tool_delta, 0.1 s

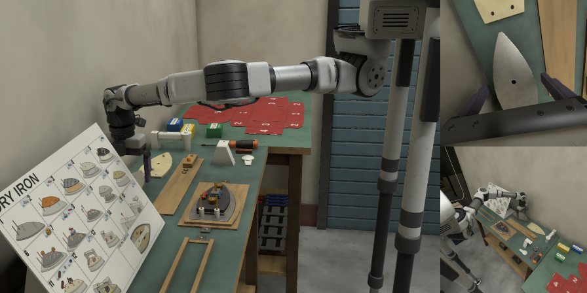R -274 536 1195, 0 100 0, 98 0 -22, 110. Base. Camera 1399, -1 36 93, 100 3 0

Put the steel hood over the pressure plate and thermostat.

R499500518 B500500500
